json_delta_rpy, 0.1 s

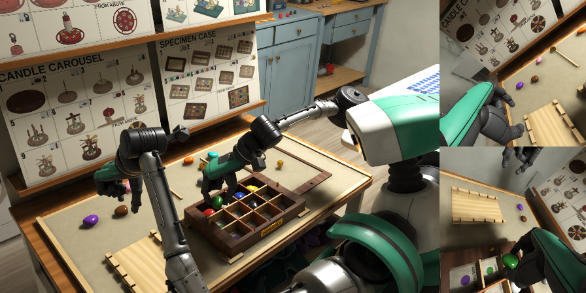R 496 200 97, 2 1 -100, 75 66 3, 12, tips 15 28 124, 15 66 125, 6 44 64, -10 41 57, -22 41 52. L 552 421 185, 1 1 -100, -100 1 -1, 22, tips 15 -21 124, 15 -73 126, 6 -43 74, -10 -40 66, -21 -39 60. Base. Camera -51 763 709, 60 -62 -50, -72 -70 1

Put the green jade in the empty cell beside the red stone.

{"right": {"position": {"x": -3.1, "y": 0.0, "z": -6.8}, "rotation": {"roll": -0.2, "pitch": 0.3, "yaw": -0.5}, "grip": 0.00}}
